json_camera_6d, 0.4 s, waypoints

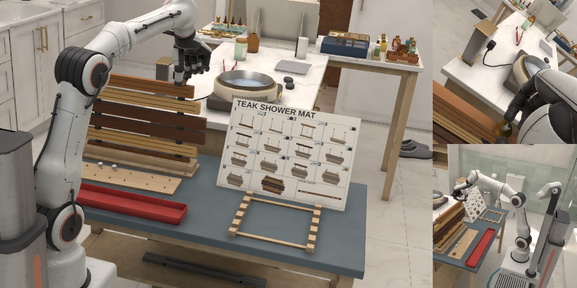R -106 -192 1743, -7 91 40, 26 -37 89, 15, tips 24 40 154, 25 90 156, 9 64 98, -14 59 88, -31 58 79. Base. Camera 856, 7 -91 -41
{"arm": {"position": [-0.106, -0.192, 1.743], "rotation": [-0.963, -0.164, 0.215, 0.262, -0.373, 0.890], "gripper": 0.015, "thumb": [0.024, 0.040, 0.154], "index": [0.025, 0.090, 0.156], "middle": [0.009, 0.064, 0.098], "ring": [-0.014, 0.059, 0.088], "little": [-0.031, 0.058, 0.079]}, "base": [0.000, 0.000, 0.000]}

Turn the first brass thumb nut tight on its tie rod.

{"arm": {"position": [-0.106, -0.193, 1.742], "rotation": [-0.963, -0.163, 0.216, 0.263, -0.374, 0.890], "gripper": 0.008, "thumb": [0.007, 0.045, 0.155], "index": [0.043, 0.085, 0.156], "middle": [0.009, 0.064, 0.097], "ring": [-0.014, 0.059, 0.087], "little": [-0.031, 0.058, 0.078]}, "base": [0.000, 0.000, 0.000]}
